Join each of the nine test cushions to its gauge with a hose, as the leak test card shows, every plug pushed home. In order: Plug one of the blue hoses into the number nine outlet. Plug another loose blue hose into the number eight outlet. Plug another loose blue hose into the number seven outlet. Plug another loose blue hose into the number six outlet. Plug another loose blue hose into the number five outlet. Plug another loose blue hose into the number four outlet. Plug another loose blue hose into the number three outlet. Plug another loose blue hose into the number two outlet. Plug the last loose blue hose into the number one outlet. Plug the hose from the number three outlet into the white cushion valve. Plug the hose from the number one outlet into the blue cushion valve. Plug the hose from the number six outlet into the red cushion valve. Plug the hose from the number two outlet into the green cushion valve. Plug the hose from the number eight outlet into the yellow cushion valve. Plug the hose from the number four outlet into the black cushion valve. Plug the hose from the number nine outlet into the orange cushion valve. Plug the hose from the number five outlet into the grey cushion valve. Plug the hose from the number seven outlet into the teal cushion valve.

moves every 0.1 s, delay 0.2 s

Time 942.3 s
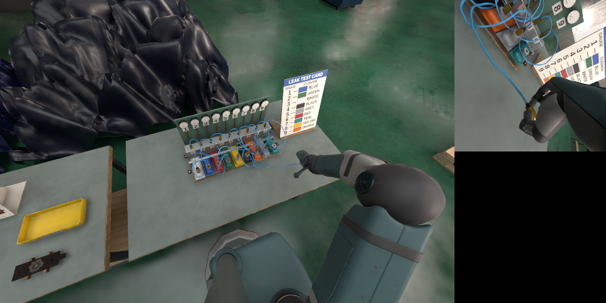C560 R603688339541591497486509599003t518534606i518558607m507545562e569563266 E570560

R493481506511513509500
R493483506511513509500
R492485507511513510500
R492485507511513510500
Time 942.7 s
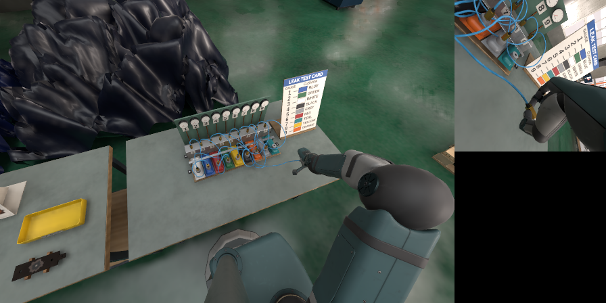C560 R600682341532595503500497600003t518534606i518558607m507545562e567559263 E570560

R491486506511512511500
R491487507511512511500
R491488508511511511500
R491490508511511511500
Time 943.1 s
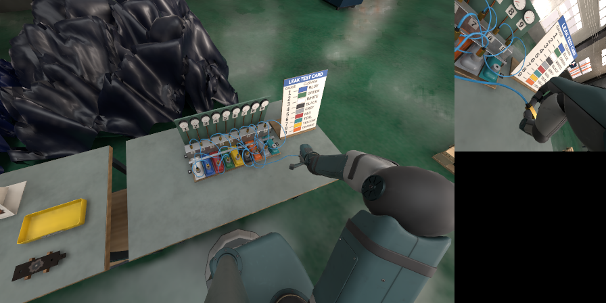C560 R596676344519597513520483597003t518534606i518558607m507545562e565556262 E570560

R490491507511511512500
R490492507512510512500
R489493508512510512500
R489495509511509513500
